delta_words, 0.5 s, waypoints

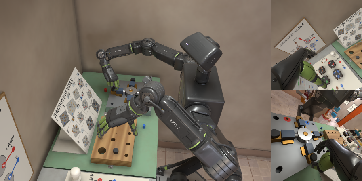R -113 1077 1347, -1 100 -1, 61 0 -79, 36, tips 15 21 124, 23 72 126, 6 72 126, -10 41 65, -22 40 58. L -39 703 630, 0 100 0, 100 0 -9, 96, tips 15 12 123, 21 -106 124, 4 -106 125, -13 -107 122, -28 -104 102. Base. Camera 1173, 2 63 77, 100 -3 0

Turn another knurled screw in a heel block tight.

R right 1 tipaway 1 ccw 61 close 1t500500500i500500500m500500500r500499501l501499502 L right 1 tipaway 0 B500500500
